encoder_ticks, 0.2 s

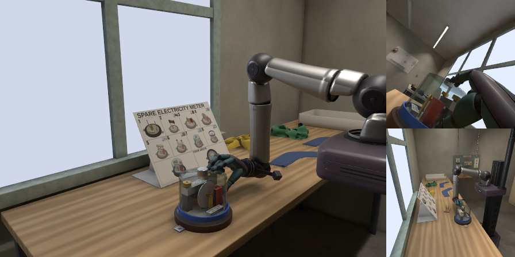R joints 0 78 -3 101 -88 -106 1, 407 215 94, 4 91 -40, 2 40 91, 87, tips 15 0 126, 24 102 126, 7 102 126, -10 40 66, -22 39 59. Torso joints 734. Base. Camera -126 844 439, 69 -69 -21, -71 -71 -2
2049,2934,2011,3197,1052,838,2064,87,15,0,126,24,102,126,7,102,126,-10,40,66,-22,39,59,734,0,0,2048

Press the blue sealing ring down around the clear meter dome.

2064,2956,2035,3179,1041,850,2060,96,16,-14,122,24,102,126,7,102,126,-10,40,65,-21,39,59,733,0,0,2048
